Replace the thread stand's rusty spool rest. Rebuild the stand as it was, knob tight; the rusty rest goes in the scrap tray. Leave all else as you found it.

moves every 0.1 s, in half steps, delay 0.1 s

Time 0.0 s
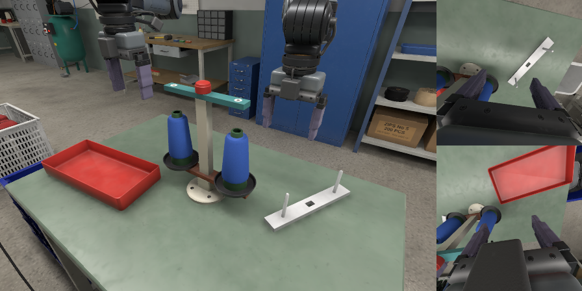C532 R452544385500600500418500558094e460498474 L542561366500600500582500442094e564503453

hold
R500490500
R500476500
R500468500
R500468500
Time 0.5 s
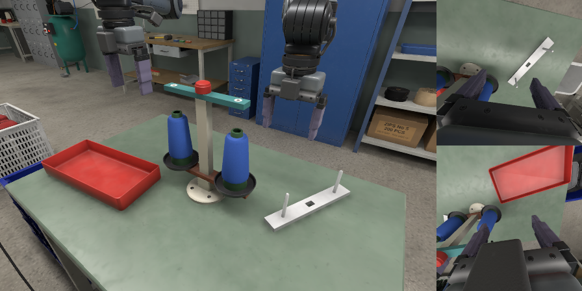C532 R452540385500600500418500558094e460498474 L542561366500600500582500442094e564503453

R500476500
hold
hold
hold
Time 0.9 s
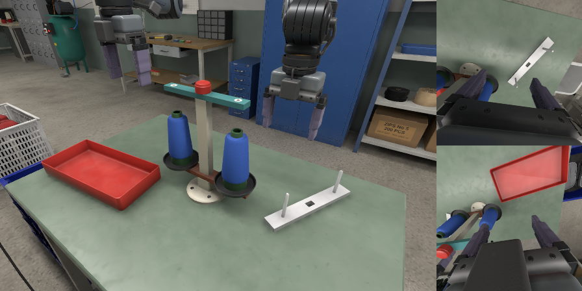C532 R452537385500600500418500558094e460498473 L542561366500600500582500442094e564503453

hold
R500498500 L500498500
R500488500e494488501 L500488500e500488500
R500472500e494472501 L500472500e500472500
R500458498e498460500 L500458498e500460500
R500452498e500458498 L500452500e498458500
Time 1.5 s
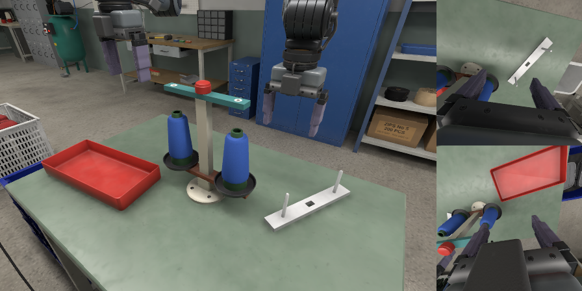C532 R452532385500600500418500558094e460492473 L542556366500600500582500442094e564497453

R500452500e500458498 L500452500e498460502
R500458502e500460500 L500458500e498460500
R500466500e500460502 L500466500e502460498
R500480500e500468502 L500480500e504466499
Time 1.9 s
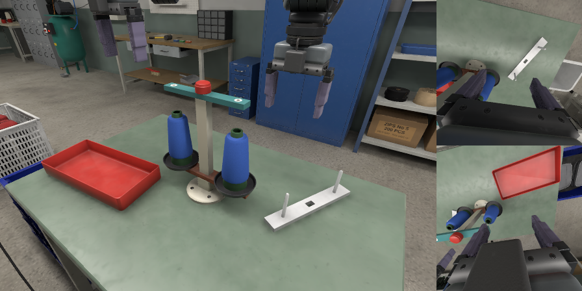C532 R452522385500600500418500558094e460483473 L542546366500600500582500442094e564488453

hold
hold
hold
hold
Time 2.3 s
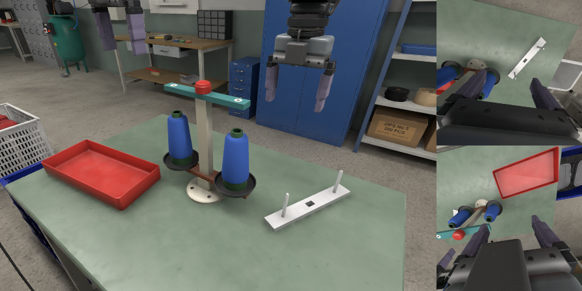C532 R452521385500600500418500558094e460481474 L542545366500600500582500442094e564486453

hold
hold
Re492500500
hold
Re484498498
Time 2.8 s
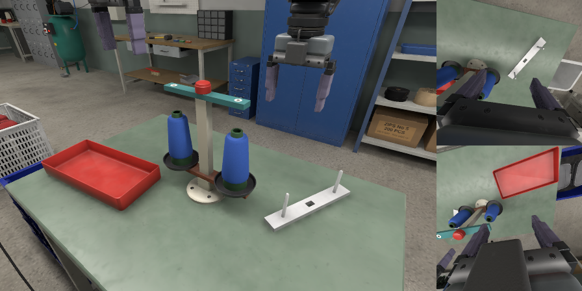C532 R452521385500600500418500558094e459481474 L542545366500600500582500442094e564486453

hold
Re484498496
hold
hold
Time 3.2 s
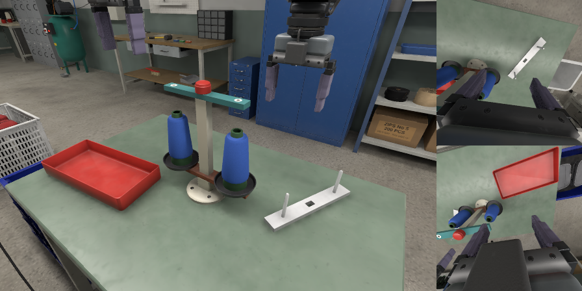C532 R452521385500600500418500558094e455481473 L542545366500600500582500442094e564486453

hold
B500502502
B502512512
B503528528
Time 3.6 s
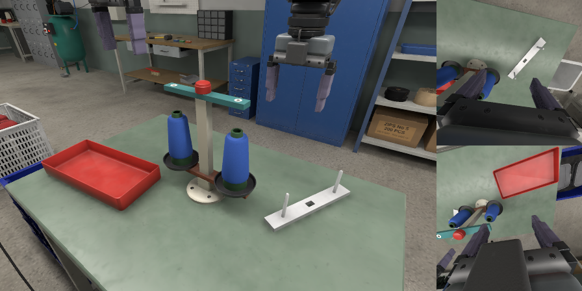C532 R454521383500600500418500557094e457481471 L544545366500600500583500444094e566486452

B504541540
B504544544
B504538538
B502524524
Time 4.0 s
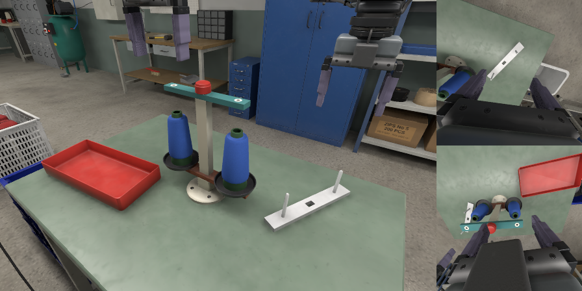C532 R481521363500600500411500546094e472481452 L574544358500600500589500454094e583486447

hold
hold
hold
hold
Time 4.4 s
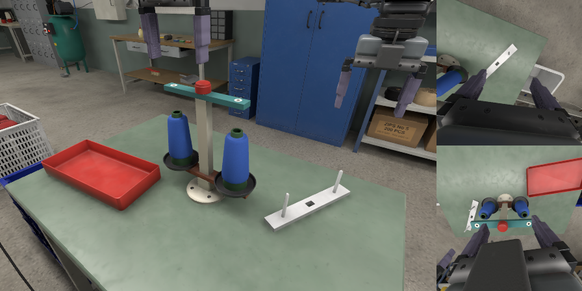C532 R483521362500600500411500545094e474481450 L576545358500600500590500455094e584486447

hold
hold
hold
hold
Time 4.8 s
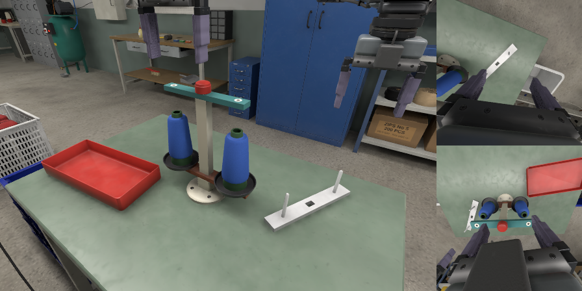C532 R484521362500600500411500545094e474481450 L576545358500600500590500455094e585486447

R502502501500510500460 L493498495500510500460
R506504502500522500460 L485496490500524500460
R509504504500538500460 L474492483500540500460
R512506507500552500500 L466488478500554500500
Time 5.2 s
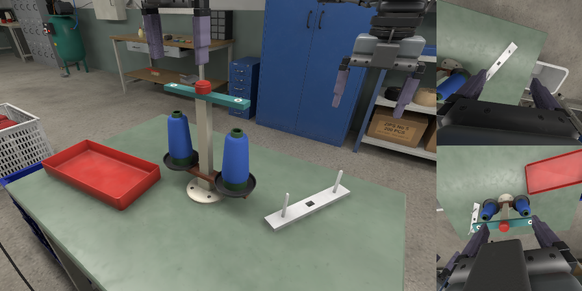C532 R485521363500600500419500559094e474481450 L573544355500600500580500440083e584487444

R512508507500560500500 L458488475500562500463
R514510508500566500472 L455486472500566500500
R516510509500568500500 L454486471500568500500
R516508509500568500500 L454486471500568500500
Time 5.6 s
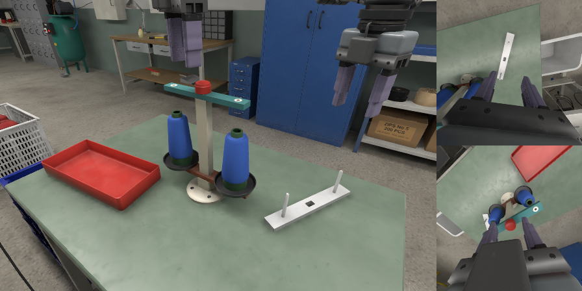C532 R488523365500600500458500591052e473481450 L563541349500600500541500409050e581488436

R517508507500566500500 L455486472500568500500
R517508507500566500500 L455486472500568500500
R516508509500568500500 L453486473502568501500
R514510508500568500500 L453486473502568501500
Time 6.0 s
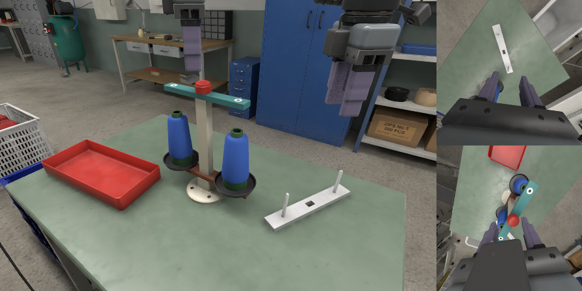C532 R492525366500600500509500600052e473480449 L553538343500600500489500401046e575488426

R514510508500562500500 L457488472500564500500
R515506506500556500500 L465488475500558500500
R511506504500542500500 L472490483500544500500
R506504502500526500500 L479494487499528502500
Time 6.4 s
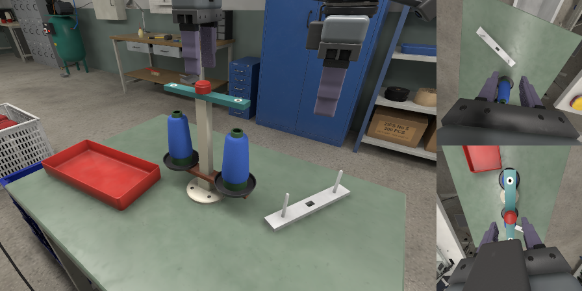C532 R495527368500600500549501587052e473480447 L545535338500600500448500415046e570486418

R503502503501514498500 L491498494499514502500
hold
hold
hold
hold
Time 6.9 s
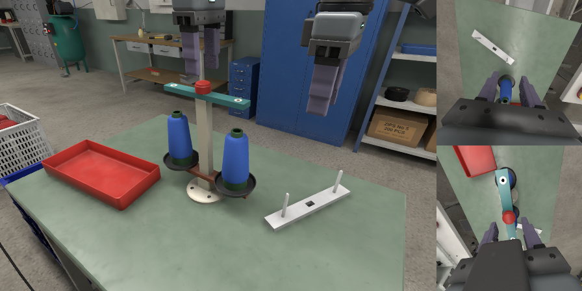C532 R495527368500600500554500584052e473480447 L544535337500600500443500418046e569486417

Re502504507
Re503506514
Re504508517
R500502500e506508517
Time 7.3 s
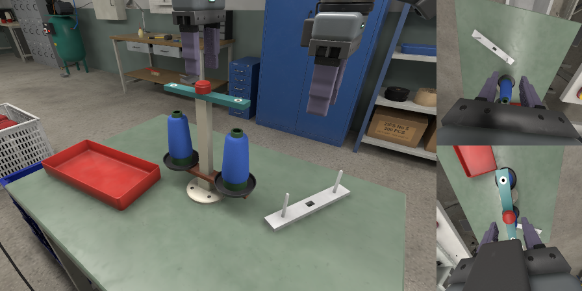C532 R495527368500600500554500584052e474481450 L544535337500600500443500418046e569486418

R500512500e511506515
R502524501e515504512
R502532501e517504511
R500534500500500500460
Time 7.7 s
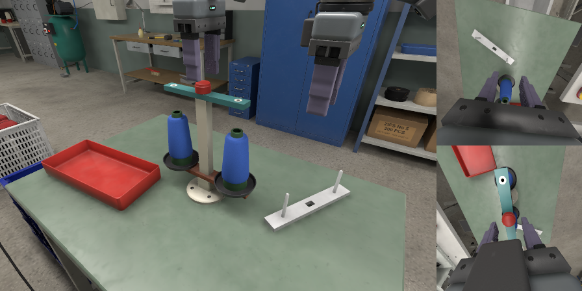C532 R495532368500600500554500584052e477482452 L544535337500600500443500418046e569486418

R499532502500500500460
R500524500499500502460
R500514500
R500504500500500500460
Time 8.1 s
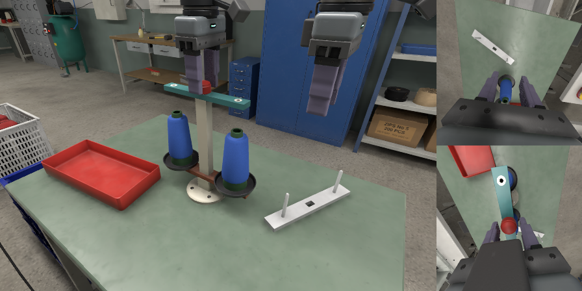C532 R495537368499600500554500584034e480482453 L544535337500600500443500418046e569486418

R501502503501500498467
hold
hold
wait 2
R501502503500476500500
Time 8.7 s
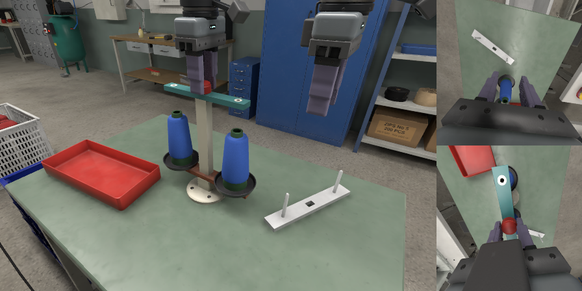C532 R495537368500600500554500584033e480482453 L544535337500600500443500418046e569486418

R501502503500450500500
R501502503500422500500
R499502502500402500500
R499502502500392500500
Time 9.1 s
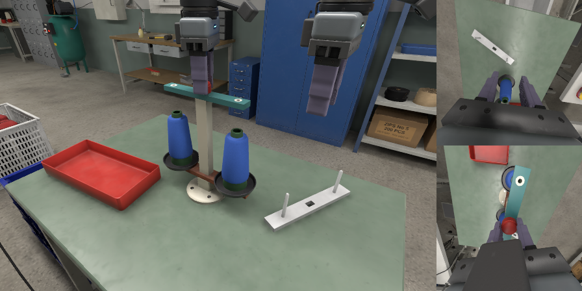C532 R495537368500600500502500600033e480483456 L544535337500600500443500418046e569486418

R500502500500390500500
R500502500500390500500
R500502500500390500500
R500502500500390500500 L500500500
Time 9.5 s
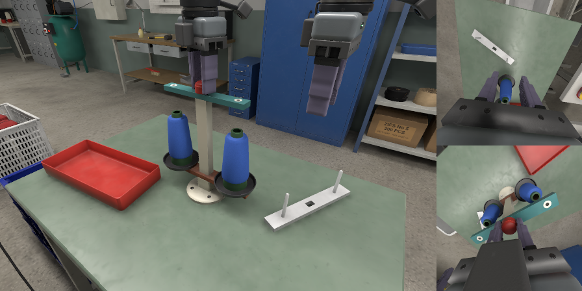C532 R495537368500600500427500568033e480484457 L544535337500600500443500418046e569486418

R501502498500390500500
R501502498500390500500
R501502498500390500500
R503502499500390500500
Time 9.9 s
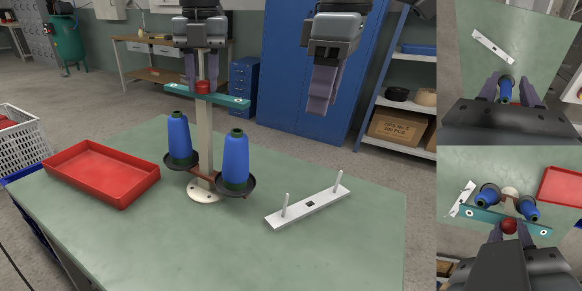C532 R495537368500600500400500492033e481484457 L544535337500600500443500418046e569486418

R503502499500392500500
R503502499500390500500e500496494
R503502499500390500500
R504502500500390500500e498500499
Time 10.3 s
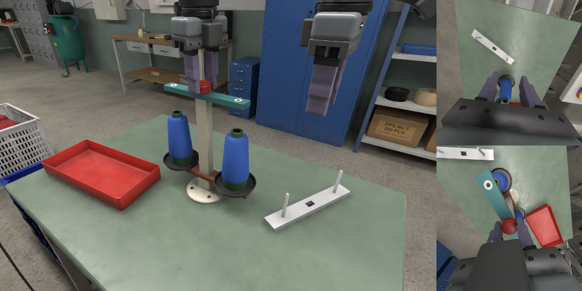C532 R495537368500600500439500421033e481483456 L543535337500600500443500418046e570486417

R504502500500390500500
R504502500500390500500e500500500
R504502500500390500500e499502504
R504502500500390500500
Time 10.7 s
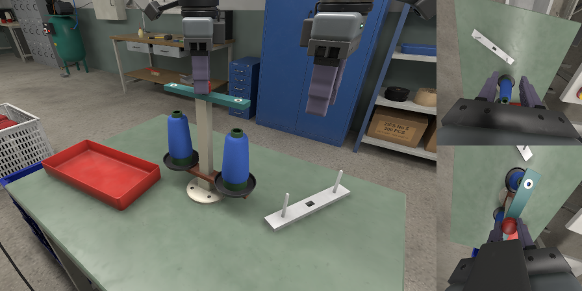C532 R494537368500600500517500402033e481483456 L543535337500600500443500418046e569486418

R506502502500390500500e499500502
R506502502500390500500
R506502502500390500500e501500503
R504502501500390500500
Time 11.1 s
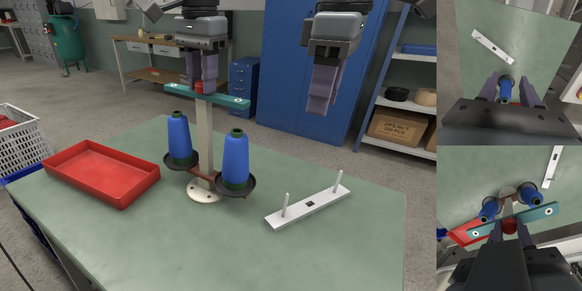C532 R495537368500600500585500447033e481483456 L543535337500600500443500418046e569486417

R503502503500394500500e501502503
R503502503500412500500
R503502503502436501511e501500503
R503502503502456501500
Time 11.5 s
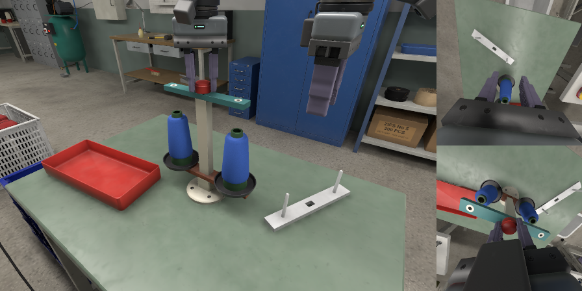C532 R495537368500600500600500510033e481483456 L544535337500600500443500418046e569486418

R503502503500472500500
R503502503500486500500
hold
hold
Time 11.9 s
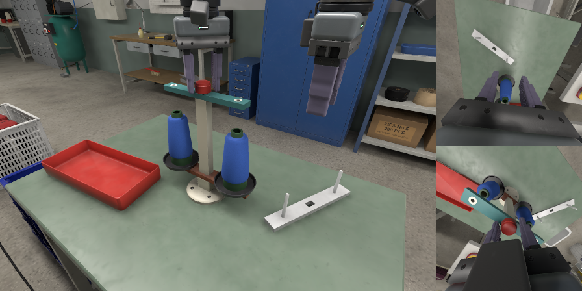C532 R495537368500600500597500523044e481483456 L544535337500600500443500418046e569486418

hold
R498498499
hold
hold
R500500500500542500500
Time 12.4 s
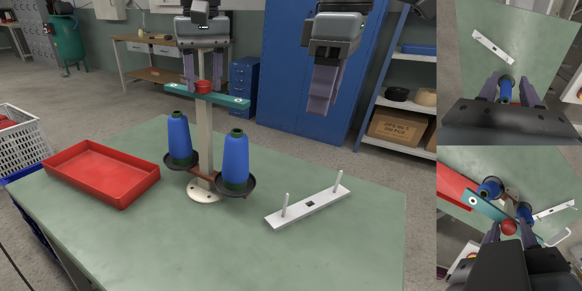C532 R495537368500600500597500523044e481483456 L544535337500600500443500418046e569486418

R500500500500586500500
R500500500500600500500
R500500500500600500500
R500500500500598500500
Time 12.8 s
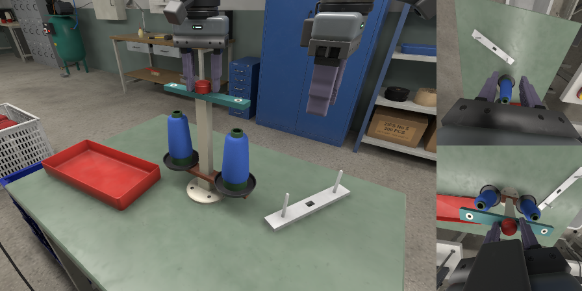C532 R495537368500600500593500462044e480484457 L544535337500600500443500418046e569486418

R500500500500598500500
R500500500500600500500
R500500500500600500500
R500500500500600500500
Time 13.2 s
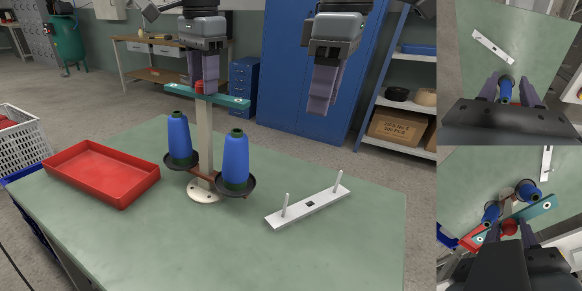C532 R495537368500600500540500408044e480484457 L544535337500600500443500418046e569486418

R500502500500598500500
R500500500502598501500
R500500500502600501500
R501500498499600502500
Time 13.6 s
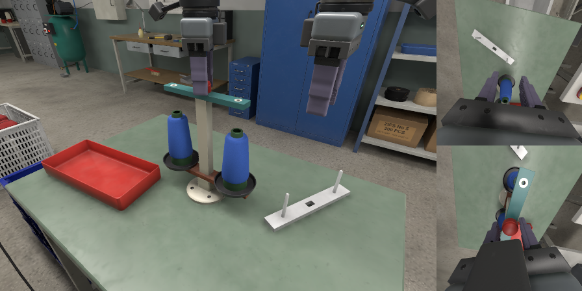C532 R495537368500600500465500406044e480483456 L544535337500600500443500418046e569486418

R500500500500598500500
R500500500500598500500
R500500500500600500500
R500500500500598500500e500498494
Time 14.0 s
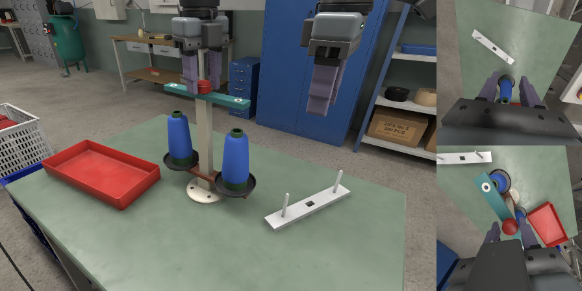C532 R495537368500600500409500458044e480482453 L544535337500600500443500418046e569486418

R500500500502598501500e499500502
R500500500502600501500
R500500500500600500500e501500498
R502500501500600500500e499502504
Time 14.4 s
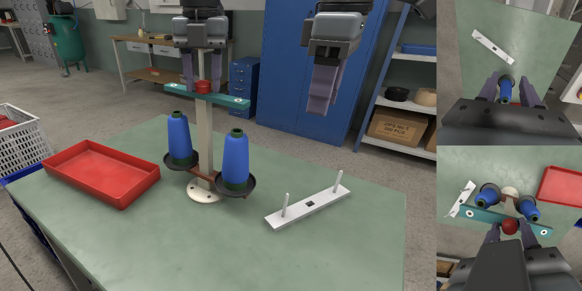C532 R495537368500600500405500532044e480482453 L544535337500600500443500418046e569486418

R499500502500600500500
R500500500500600500500e500500500
R503500499500600500500e500502506
R499500502500600500500
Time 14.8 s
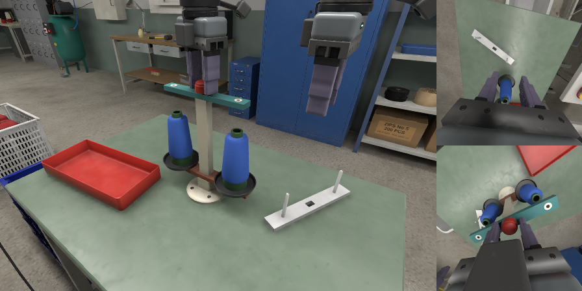C532 R495537368500600500455500589044e480482453 L544535337500600500443500418046e569486417

R498500499500600500500e500500500
R501500498500596500500
R499500502500588500460e499502502
R501498498499568502460
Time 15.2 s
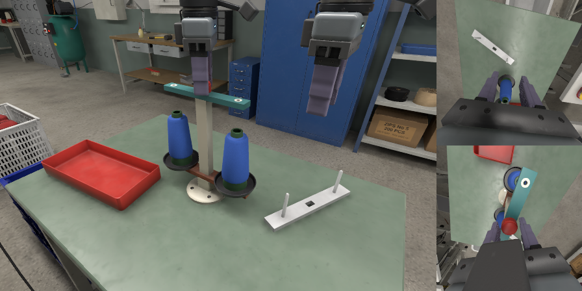C532 R495537368500600500528500596044e480482453 L544535337500600500443500418046e569486418

R500500500499546502460e499500504
hold
R499500502500498500462
R501500503501478498500
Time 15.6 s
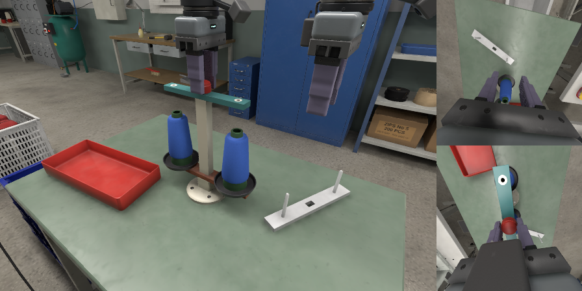C532 R495537368499600500553501585032e480482453 L544535337500600500443500418046e570486417

R501500503501456498500
R499500502500428500500
R499500502500402500500
R499500502500392500500
